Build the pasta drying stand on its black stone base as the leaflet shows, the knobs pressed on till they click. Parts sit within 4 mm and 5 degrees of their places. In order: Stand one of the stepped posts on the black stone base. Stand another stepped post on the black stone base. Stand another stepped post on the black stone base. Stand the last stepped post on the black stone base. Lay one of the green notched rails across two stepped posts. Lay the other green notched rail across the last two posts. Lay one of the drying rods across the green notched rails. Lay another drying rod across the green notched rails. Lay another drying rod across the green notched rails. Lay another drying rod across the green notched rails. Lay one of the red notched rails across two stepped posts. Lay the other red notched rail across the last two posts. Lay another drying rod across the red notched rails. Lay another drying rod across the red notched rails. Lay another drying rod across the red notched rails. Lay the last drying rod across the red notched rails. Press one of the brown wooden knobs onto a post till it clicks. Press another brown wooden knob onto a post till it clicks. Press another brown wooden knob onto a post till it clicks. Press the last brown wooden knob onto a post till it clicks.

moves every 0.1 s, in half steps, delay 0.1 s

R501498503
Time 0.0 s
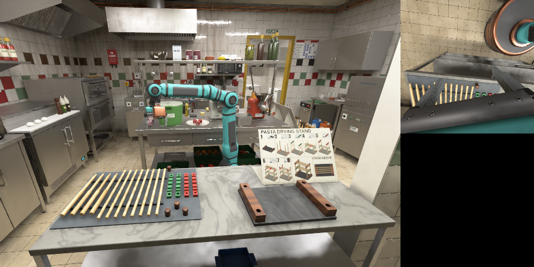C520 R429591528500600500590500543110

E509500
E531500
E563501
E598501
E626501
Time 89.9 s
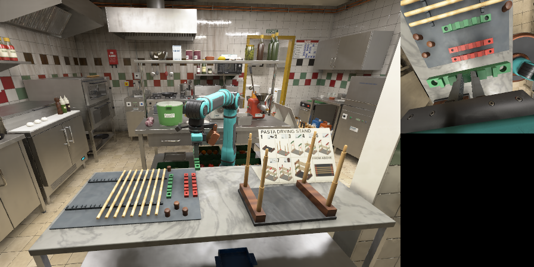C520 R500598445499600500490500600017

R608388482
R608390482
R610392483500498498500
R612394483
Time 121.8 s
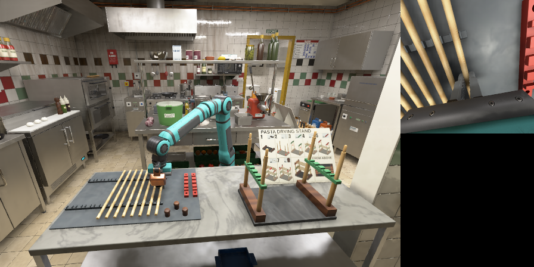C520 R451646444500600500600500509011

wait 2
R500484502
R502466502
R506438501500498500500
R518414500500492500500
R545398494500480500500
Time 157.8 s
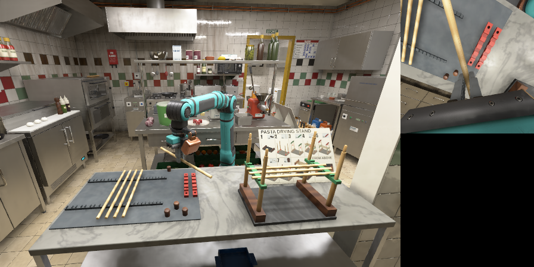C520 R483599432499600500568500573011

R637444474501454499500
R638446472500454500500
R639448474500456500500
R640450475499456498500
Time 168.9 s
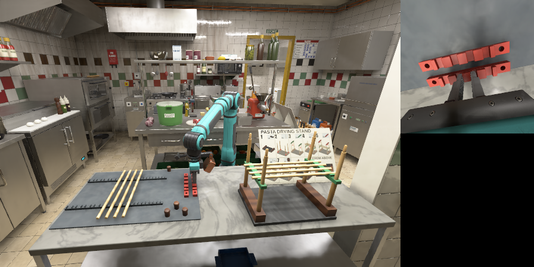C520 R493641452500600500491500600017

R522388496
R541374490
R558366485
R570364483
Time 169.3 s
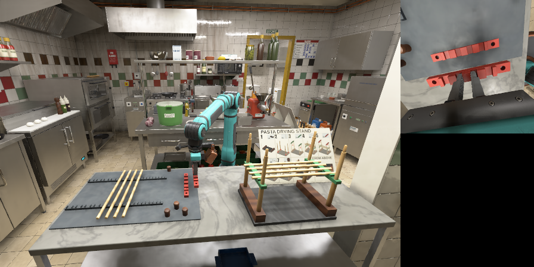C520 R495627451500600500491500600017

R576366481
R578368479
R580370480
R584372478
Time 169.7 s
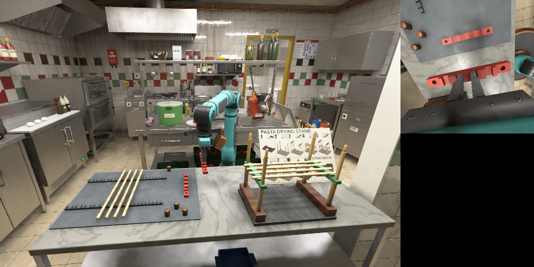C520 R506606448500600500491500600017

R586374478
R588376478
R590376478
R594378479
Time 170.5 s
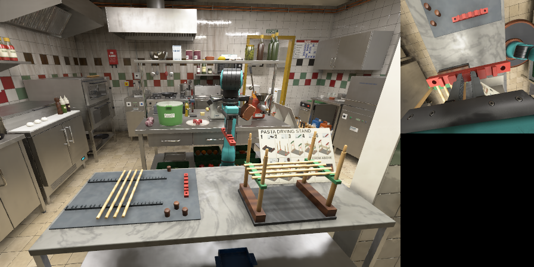C520 R534569440500600500491500600017

R628420482
R636438483500498500500
R644462483
R650482484
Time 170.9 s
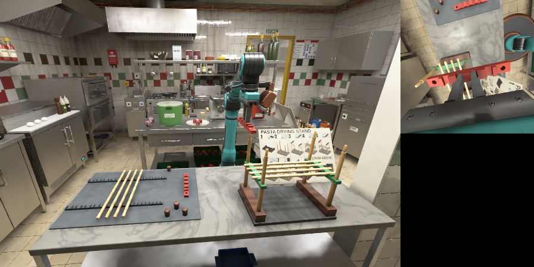C520 R555554436499600500490500600017

R652498483
R653508481
R653512478
R653514476
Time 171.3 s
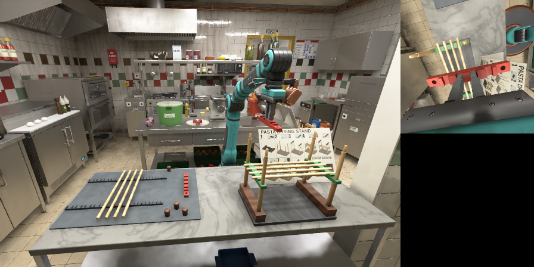C520 R576553434499600500490500599017

R651510475
R652510473
R652508473
R650508471
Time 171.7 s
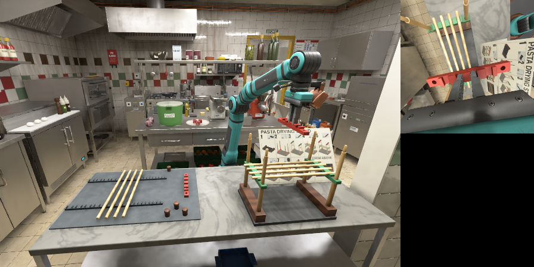C520 R599555429499600500490500599017

R646508471
R633506474
R609504479
R578502486
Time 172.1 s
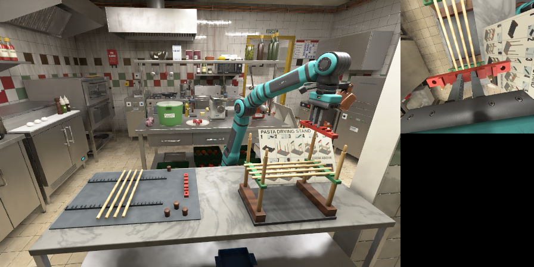C520 R622557425499600500490500599017

R543500492
R520500498
hold
hold
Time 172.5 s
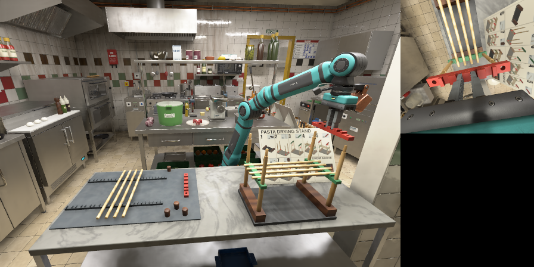C520 R632557423499600500490500599017

hold
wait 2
R496496502
hold
R496498502
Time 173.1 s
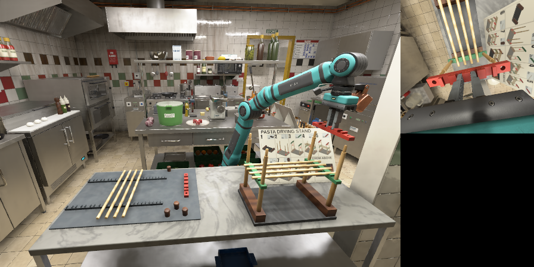C520 R632557422500600500490500599017

hold
hold
hold
R500510502
R502522502
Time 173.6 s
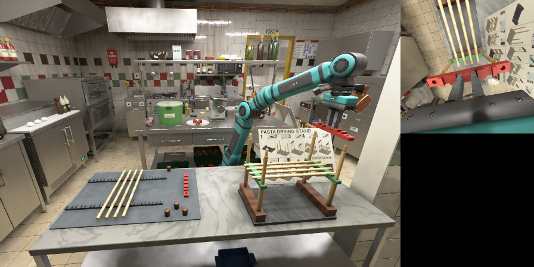C520 R632558422500600500490500599017

R504532502
R502532502
R502530502
R500528502
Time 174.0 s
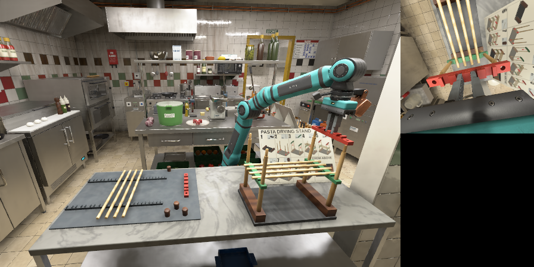C520 R632563422499600500490500599017

R500532502
R500536502
R498534502
R498526502
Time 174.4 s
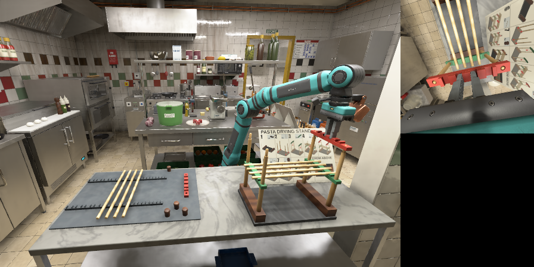C520 R632568422499600500490500599017

R498516504
hold
hold
R500502500500498500500
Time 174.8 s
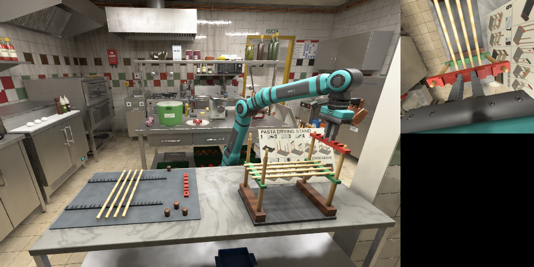C520 R632570423500600500490500599017

hold
hold
R500502502500500500500
R498502502500500500510
R498502502500500500505
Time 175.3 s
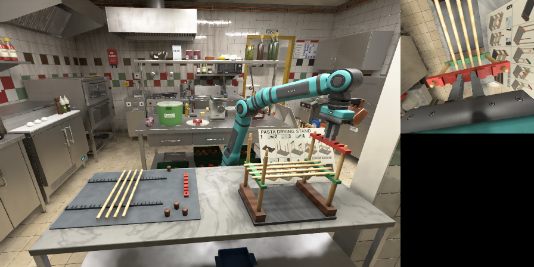C520 R632570422500600500489500599023

hold
hold
R500500502
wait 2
R500486502
R496470504
R485442508
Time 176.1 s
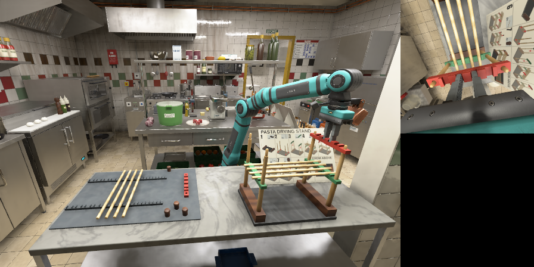C520 R632571422500600500489500599022

R468422519
R436422535
R404436548
R381460559
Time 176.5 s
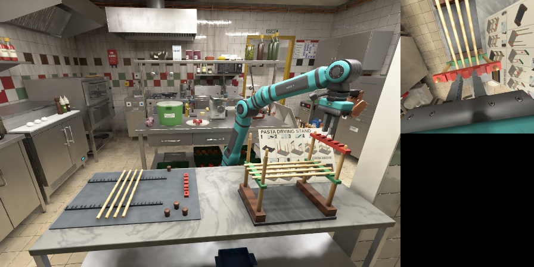C520 R627560425500600500489500599022

R368478564
R364496563
R362506563
R362516561
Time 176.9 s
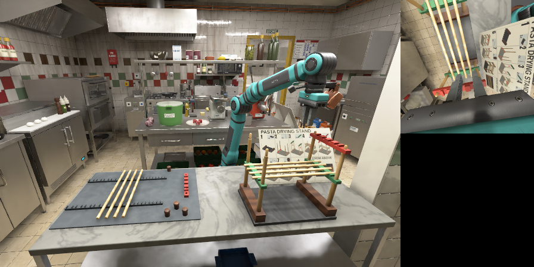C520 R607557434500600500489500599022

R365524557
R365532553
R366542550
R366550545
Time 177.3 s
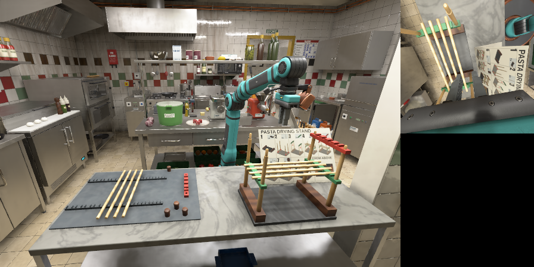C520 R586561443500600500489500599022

R369558542500502502500
R371564536
R374572530
R377578525
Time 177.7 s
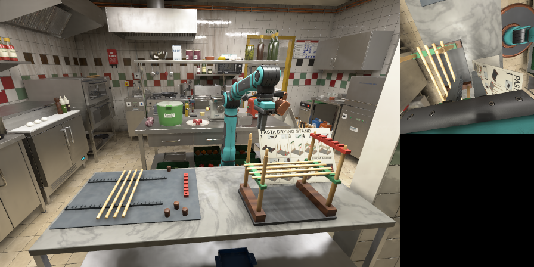C520 R568569448500600500490500599022

R377582521
R380586518
R382588514
R384592510
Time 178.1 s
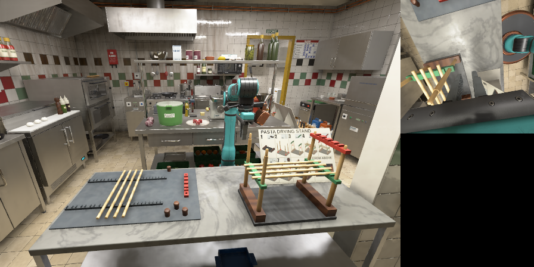C520 R549581451500600500490500599022

R385594506
R383594504500502500500
R383594504
R383592502
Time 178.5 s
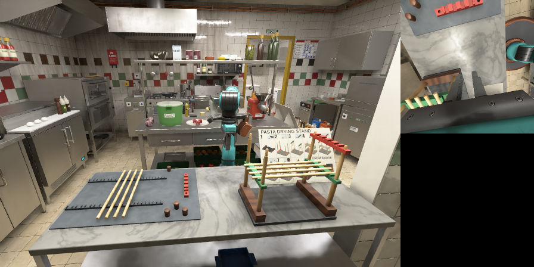C520 R531596453500600500490500599022

R381592501
R382590499
R380590497
R380588495
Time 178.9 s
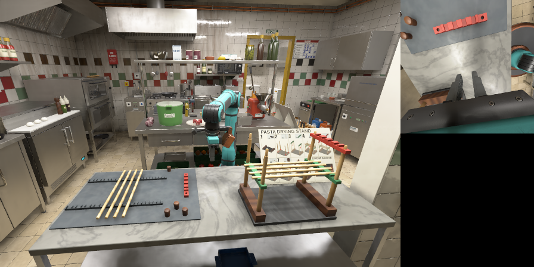C520 R513611453501600500491500600022

R380586495
R384582493
R392576494
R412562496
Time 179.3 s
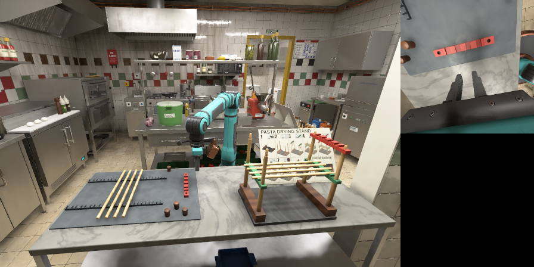C520 R492626452501600500491500600022

R436544496
R464522499
R484508500
hold
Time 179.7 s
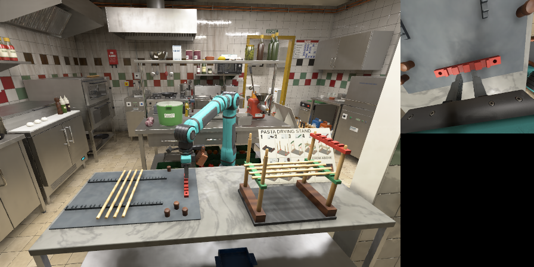C520 R482633451501600500491500600022

hold
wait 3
R504496502
hold
hold
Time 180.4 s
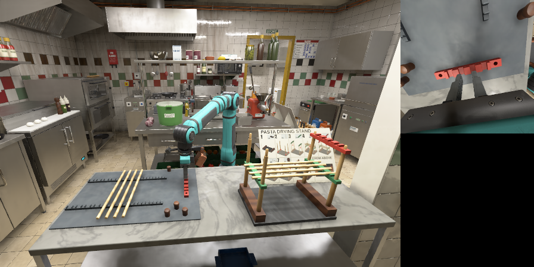C520 R482633451500600500491500600022

R502498502
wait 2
R502506502
R502516502
R502534502
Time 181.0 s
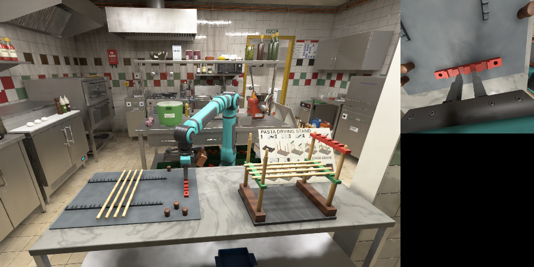C520 R482634451500600500491500600022

R502548502
R502548502
R502540502498500502500
hold
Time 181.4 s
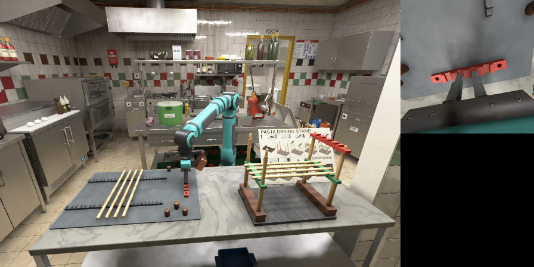C520 R482641451500600501491499600022

R500510504
hold
hold
hold
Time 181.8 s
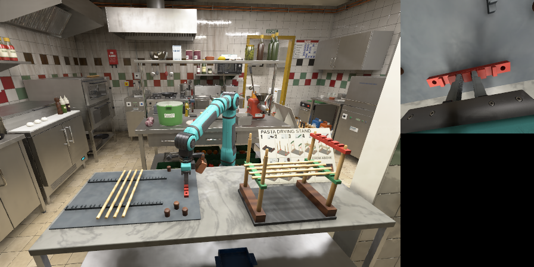C520 R482643451499600500491500600022

R502498502500500500487
hold
hold
hold
hold
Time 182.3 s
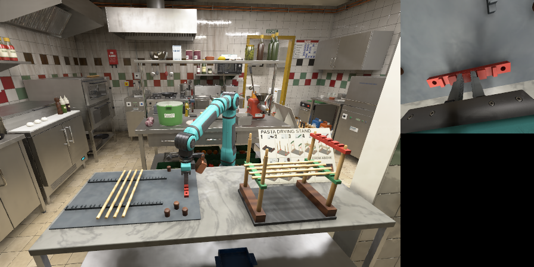C520 R482643451499600500491500600017

hold
R500484502
R500470502
R502442502
R506418501
R523398490
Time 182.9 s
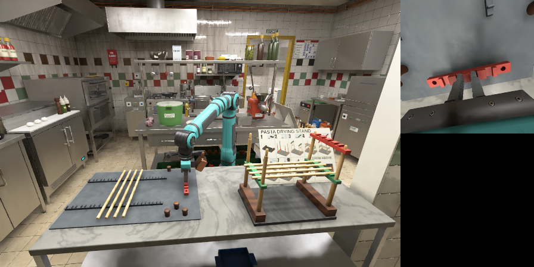C520 R482637451499600500491500600017

R542386480
R563382470
R574382463
R582384459
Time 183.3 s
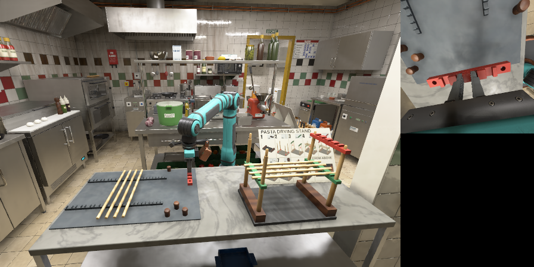C520 R488622447499600500491500600017

R584386458
R586388458
R586390458
R588392456500498498500
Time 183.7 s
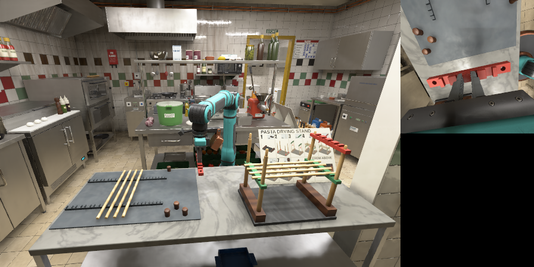C520 R501604440499600500491500600017

R590392456
R591394454
R593394455
R593396455
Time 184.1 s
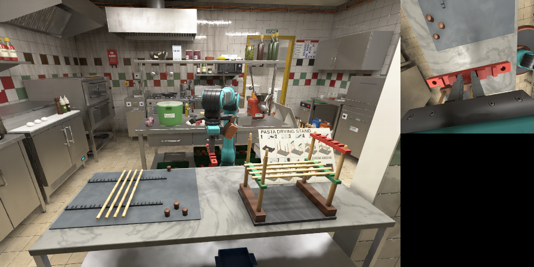C520 R517586432499600500490500600017

R595398453
R597402454
R601404452
R605410452498498500500
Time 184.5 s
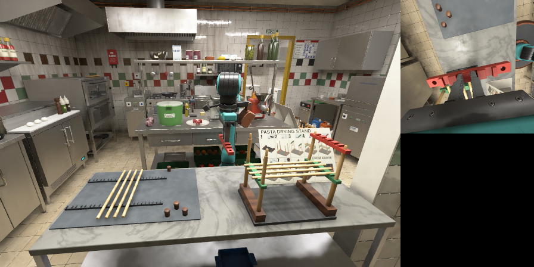C520 R529572425500600500490500599017

R609418453
R611432457
R609448461500500500500
R592466472
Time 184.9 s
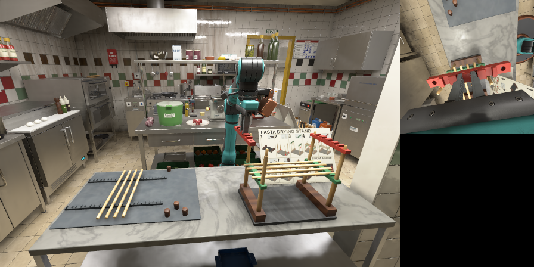C520 R546560418499600499489500599017

R570482484
R541492494
R520496500
hold
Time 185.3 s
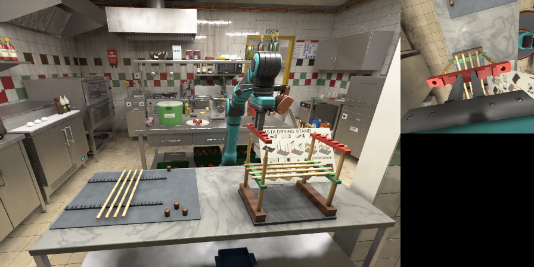C520 R557557414499600500489500599017

hold
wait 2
R504510502
R504522502
R504532502
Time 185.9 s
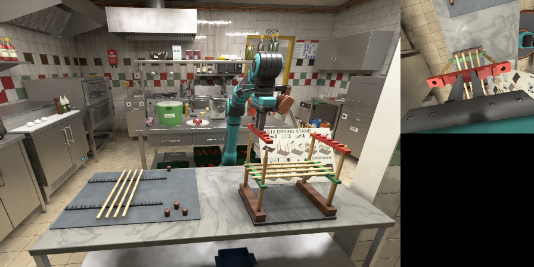C520 R557558414499600500489500599017

R504532502
R502530502
R502526504
R502530504
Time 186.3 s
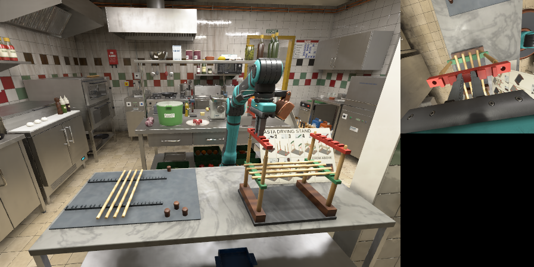C520 R558563414499600500489500599017

R502534504
R502534504
R502526502
R500516502
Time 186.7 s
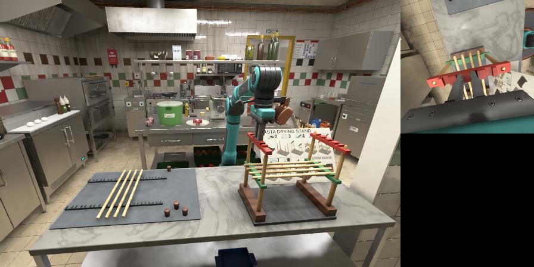C520 R558569414499600500489500599017

hold
hold
hold
R502500502500500500510
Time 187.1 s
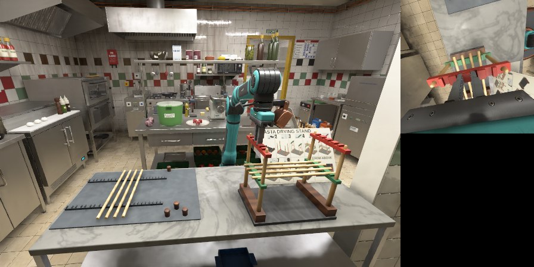C520 R557571414499600500489500599017

R502500504500500500505
hold
R502498504500500500497
hold
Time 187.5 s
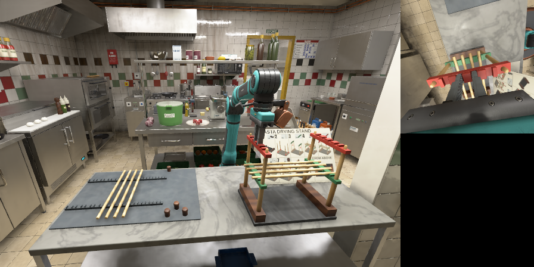C520 R557571414499600500489500599022

hold
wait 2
R502486502
R500468504500500500503
R489440507500502500500
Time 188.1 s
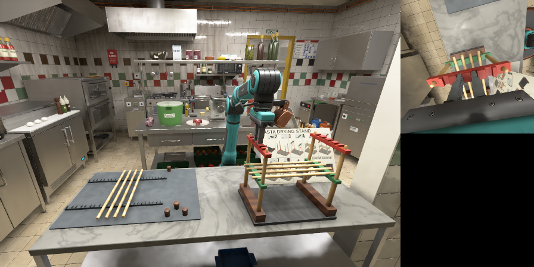C520 R558569414500600500489500599019

R471420511500506500500
R438420520500516500500
R405434529500524500500
R379464536500532500500
